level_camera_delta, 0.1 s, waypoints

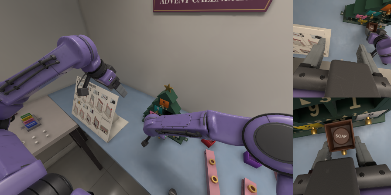R 85 553 355, 28 88 37, 81 0 -59, 53. L -129 268 387, 28 88 37, 80 0 -60, 72. Base. Camera 1467, 0 62 78, 100 0 0

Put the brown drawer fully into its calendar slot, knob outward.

R509500512501500500498 L501500500500500500500 B500500500
